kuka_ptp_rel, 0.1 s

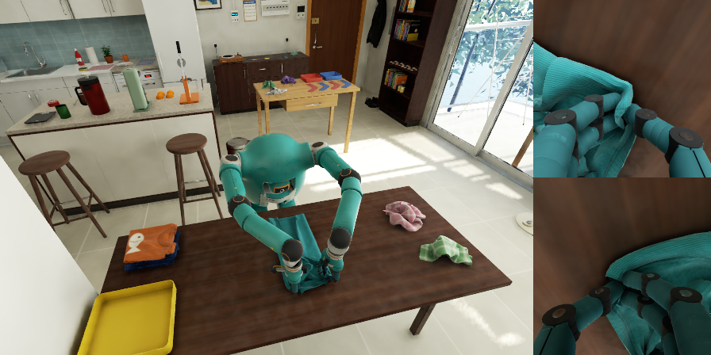R joints 122 30 -77 38 98 -93 -132, 668 -65 19, -8 8 -99, -97 23 10, 0, tips 0 -8 146, 12 8 146, -12 5 147. L joints 131 34 -103 46 -57 82 57, 657 66 21, -9 -9 -99, 92 38 -11, 1, tips 0 10 147, 12 -9 148, -12 -8 147. Torso joints 311. Base. Camera 1252 -251 959, -81 14 -58, 20 98 -5

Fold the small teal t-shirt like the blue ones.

R: PTP_REL {A1 0.54, A2 1.15, A3 -0.13, A4 2.86, A5 -0.53, A6 -0.08, A7 1.86}
L: PTP_REL {A1 1.17, A2 0.80, A3 -0.35, A4 2.28, A5 -0.67, A6 -0.36, A7 1.05}
L: GRIP(0.0)
